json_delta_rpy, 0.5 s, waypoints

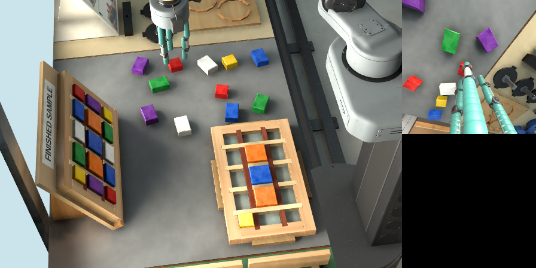R 542 -218 45, 0 0 -100, 96 -30 0, 47. Base. Camera 590 1051 1351, -5 -60 -80, -99 12 -2

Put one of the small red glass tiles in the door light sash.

{"arm": {"position": {"x": 2.4, "y": 0.3, "z": -15.4}, "rotation": {"roll": 0.0, "pitch": -0.1, "yaw": 0.2}, "grip": 0.40}, "base": {"forward": 0.0, "left": 0.4, "turn_left": 0.0}}
